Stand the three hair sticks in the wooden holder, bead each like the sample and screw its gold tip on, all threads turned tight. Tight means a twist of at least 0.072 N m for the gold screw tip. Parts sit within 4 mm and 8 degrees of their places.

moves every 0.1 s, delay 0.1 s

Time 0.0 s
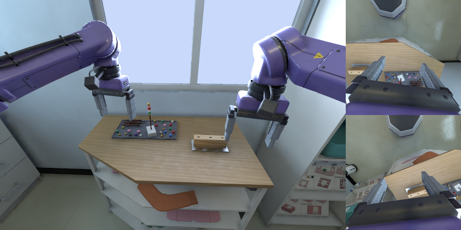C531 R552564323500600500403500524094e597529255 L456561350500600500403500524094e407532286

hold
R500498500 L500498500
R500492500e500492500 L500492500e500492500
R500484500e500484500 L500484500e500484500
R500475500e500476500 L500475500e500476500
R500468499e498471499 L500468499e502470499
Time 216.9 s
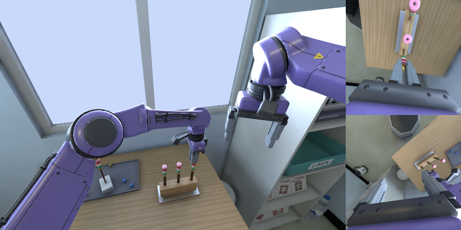C531 R552564323500600500403500524094e597529255 L523623358500600500499500600013e461546307

L500499500500572500500
L500499500500572500500
L500499500500573500500e488517510
L500500500500573499500
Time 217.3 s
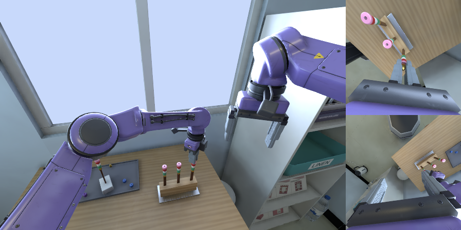C531 R552564323500600500403500524094e597529255 L524623358499600499571501571013e457551310

L500500500500572499500
L500500500500572499500
L500500499501572499500e490518508
L500500499500572499500
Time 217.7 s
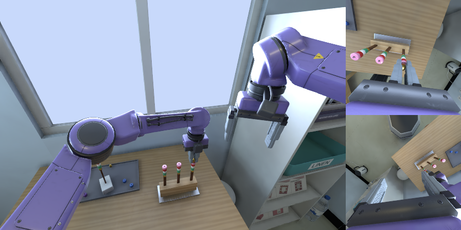C531 R552564323500600500403500524094e597529255 L524623358500600499600500500013e454556313

L500500499500572499500
L500500500500569499500
L500500500500551499500
hold
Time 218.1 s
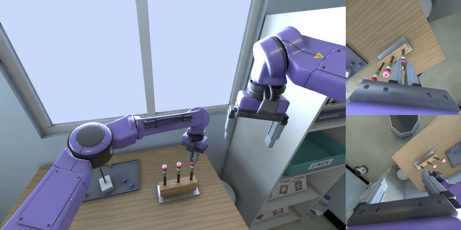C531 R552564323500600500403500524094e597529255 L524623358500600500574500432013e452561314

L500500500500512500500
hold
hold
hold
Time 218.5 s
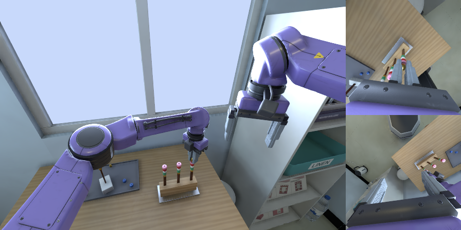C531 R552564323500600500403500524094e597529255 L524623358500600500566500425013e452561315

L500500499500498500510
L500500499500493500509e500502501
L500500499500474500500
L500500500500455500500
L500499500500439500500
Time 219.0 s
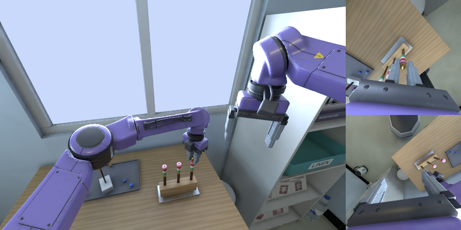C531 R552564323500600500403500524094e597529255 L524623358500600500576500435022e452561314

L500499500500432500500e505484494
L500499500500429500500
L500500500500428500500
L500499500500428500500
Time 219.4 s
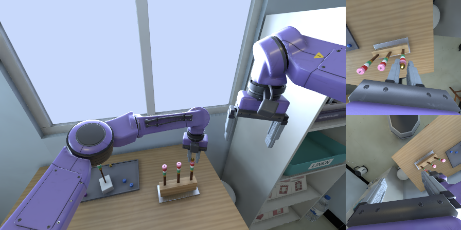C531 R552564323500600500403500524094e597529255 L524622358500600500600500502022e454555312

L500499500500428500500e509484493
L500499500500428500500
L500500500500428500500
L500500500499428500500
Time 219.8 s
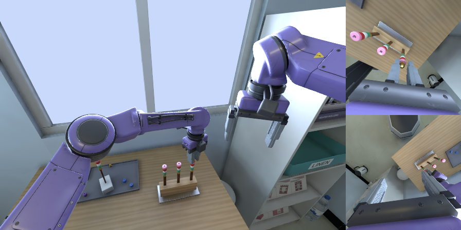C531 R552564323500600500403500524094e597529255 L524623358500600500569500572022e457550310

L500500500499428500500
L500499500499428500500e513487490
L500499500500428501500
L500500499500428501500
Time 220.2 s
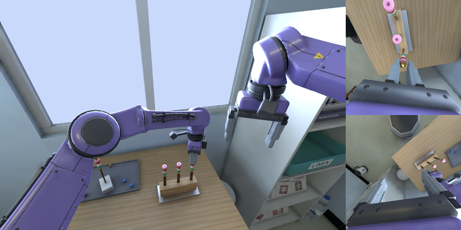C531 R552564323500600500403500524094e597529255 L523623358500600499498501600022e461545306

L500500499500429501500
L500500500500429500500e514490489
L500499500500428500500
L500499500500428500500
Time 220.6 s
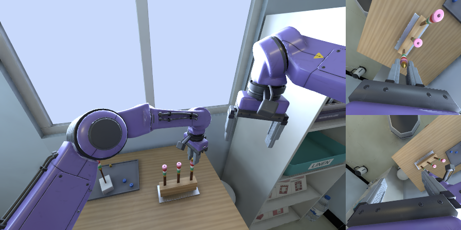C531 R552564323500600500403500524094e597529255 L523623358500600500428500570022e466542303

L500500500500428500500
L500500500500428500500
L500500500500428500500
L500499500500428500500
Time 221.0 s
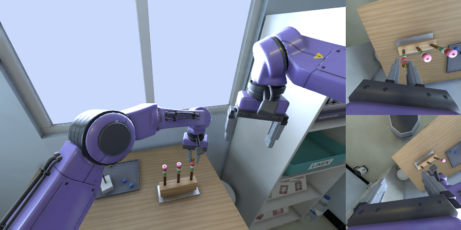C531 R552564323500600500403500524094e597529255 L524623358500600500400500498022e472540298

L500499500500432500500
L500500500500450500500
L500500500
hold
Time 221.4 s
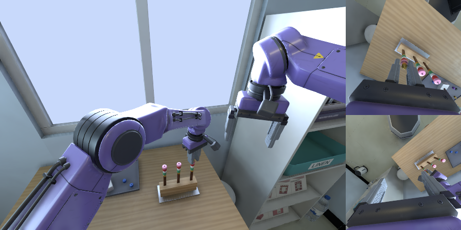C531 R552564323500600500403500524094e597529255 L523623358500600500423500436022e476539295

L500500500500497500478
hold
hold
hold
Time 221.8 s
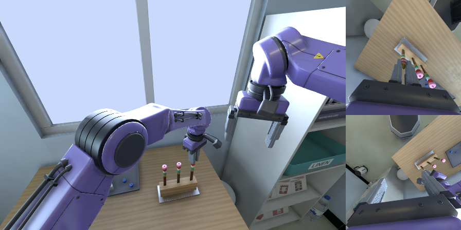C531 R552564323500600500403500524094e597529255 L524623358500600500427500431013e477539295

L500500499500504500500e496500503
L500500499500522500500
L500500499500543500500
L500500500500560500500
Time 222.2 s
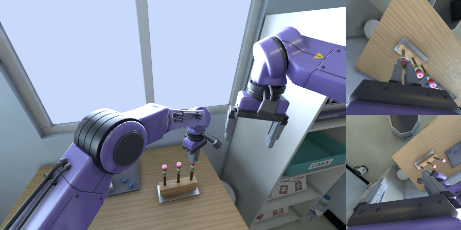C531 R552564323500600500403500524094e597529255 L524623358500600500420500440013e475539296

L500500500500568500500
L500500500500571500500
L500500500500572499500
L500500500500573499500
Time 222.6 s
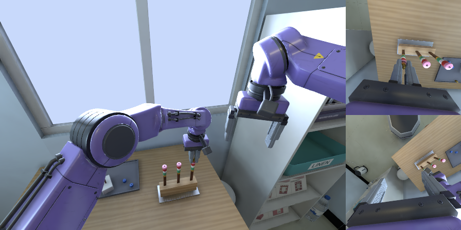C531 R552564323500600500403500524094e597529255 L524623358499600500402499518013e470540300

L500500500500573499500e480510515
L500500500500572500500
L500499500500572500500
L500499501500572500500
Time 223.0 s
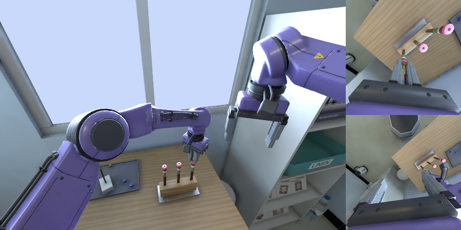C531 R552564323500600500403500524094e597529255 L524623358500600500436500577013e464543304

L500499500500572499500
L500500500500572499500
L500500500500572499500e484515513
L500500500500573500500
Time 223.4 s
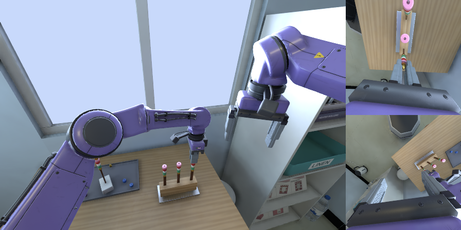C531 R552564323500600500403500524094e597529255 L523622358500600500509500600013e460547308

L500500500500572500500
L500500500500572500500
L500500500500572499500e488517509
L500500500500572499500
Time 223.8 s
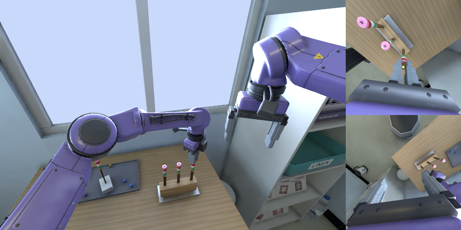C531 R552564323500600500403500524094e597529255 L524623358499600500577501564013e456552311

L500500500500573499500
L500500500500573500500e490519507
L500500500500573500500
L500500500500572499500
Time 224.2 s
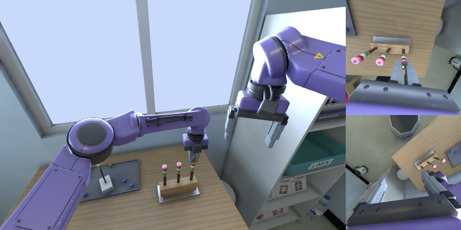C531 R552564323500600500403500524094e597529255 L524623358500600499599500490013e454558313

L500500500500568499500
L500500500500550499500
L500500499500529499500
hold
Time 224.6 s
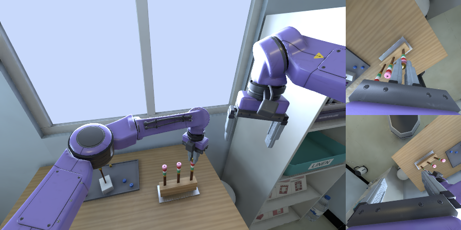C531 R552564323500600500403500524094e597529255 L524623358500600500571500429013e452561315

hold
L500500500500501500500
hold
hold
L500499500500498500510
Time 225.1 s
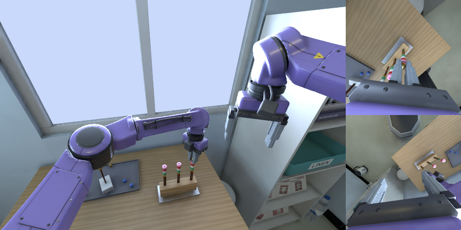C531 R552564323500600500403500524094e597529255 L524623358500600500566500425013e452562315

L500499499500493500509
L500499500500475500500e500497499
L500500499500455500500
L500500500500439500500
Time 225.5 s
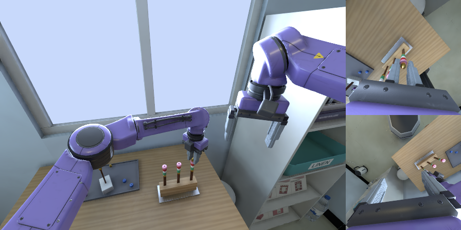C531 R552564323500600500403500524094e597529255 L523623358500600500576500435022e452561315

L500500500500431500500
L501499500500429500500e506484493
L501499500500428500500
L500499500500428500500
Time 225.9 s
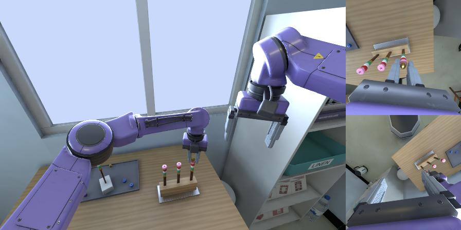C531 R552564323500600500403500524094e597529255 L524623358500600500600500502022e454555313

L500500500500428500500
L500500500500428500500
L500500500500428500500e510485492
L500499500499428500500
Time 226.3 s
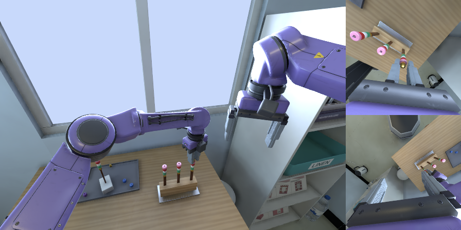C531 R552564323500600500403500524094e597529255 L524623358500600500569500572022e457550310

L500499500499428500500
L500499500499428500500
L500500500500428500500
L500500499500429501500e514489489
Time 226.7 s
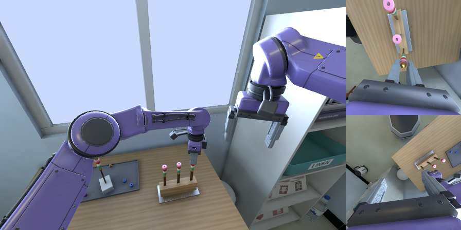C531 R552564323500600500403500524094e597529255 L524623358500600499498501600022e461545306

L500500499500429501500
L500500500500429500500
L500499500500428500500
L500499500500428500500
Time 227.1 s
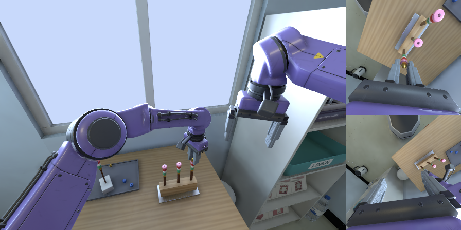C531 R552564323500600500403500524094e597529255 L524623358500600500428500570022e466542303

L500499500499428500500
L500499500500428500500
L500500500500428500500
L500500500500428500500e515496489
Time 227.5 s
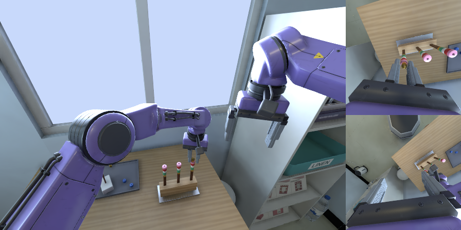C531 R552564323500600500403500524094e597529255 L524623358500600500401500488022e472540298

L500500500500432500500
L500500500500450500500
hold
hold
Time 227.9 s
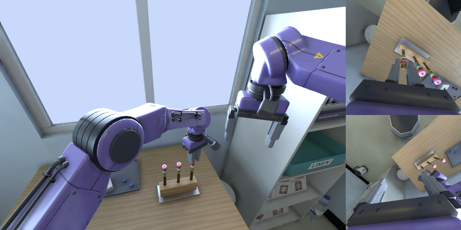C531 R552564323500600500403500524094e597529255 L524623358500600500423500436022e475539296

L500500500500497500478
hold
hold
hold
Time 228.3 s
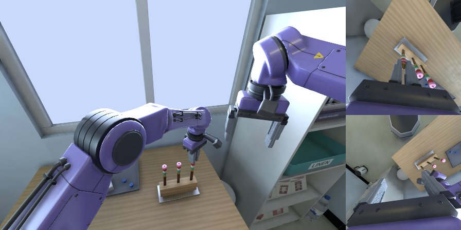C531 R552564323500600500403500524094e597529255 L524623358500600500427500432013e476539296

L500500499500503500500
L500500499500522500500
L500500500500543500500
L499500500500561500500
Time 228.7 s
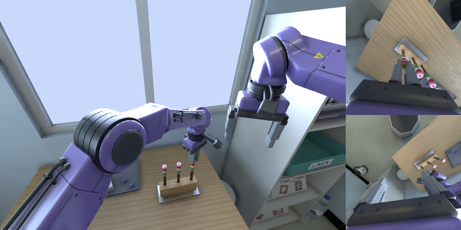C531 R552564323500600500403500524094e597529255 L524623358500600500420500440013e475539296

L499500500500568500500
L500500500500571500500
L500500500500572500500
L500500500500572500500e481509515
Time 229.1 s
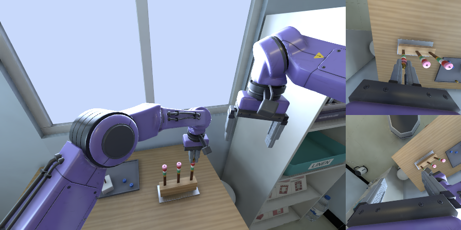C531 R552564323500600500403500524094e597529255 L523623358500600500400500508013e470540300

L500500500500572499500
L500500500500572499500
L500500500500572499500
L500500500500573500500
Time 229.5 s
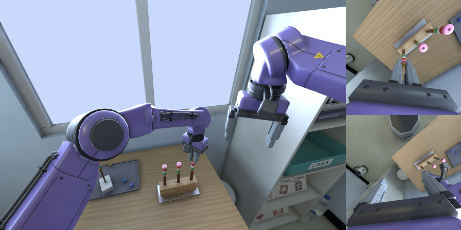C531 R552564323500600500403500524094e597529255 L523623358500600500436500576013e464543304

L501500500500573500500
L500500500500573500500
L500500500500572499500e485516513
L500500500500572499500
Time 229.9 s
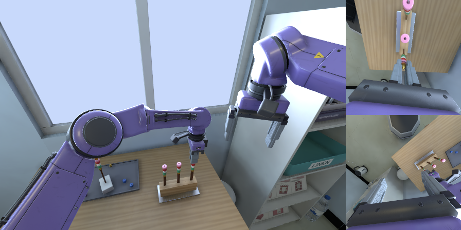C531 R552564323500600500403500524094e597529255 L523623358500600500509500600013e460547308

L500500500500572500500
L500500500500572500500
L500500500500572500500e489518510
L500500500500572499500
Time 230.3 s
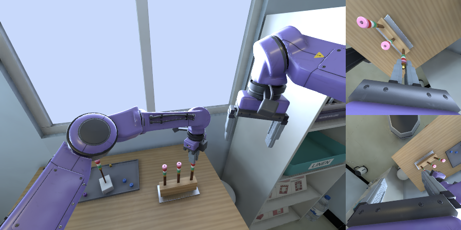C531 R552564323500600500403500524094e597529255 L524622358500600500577501564013e456552311

L499500500500572499500
L499500500500572499500
L500500500500573500500e492518506
L500500500500573500500
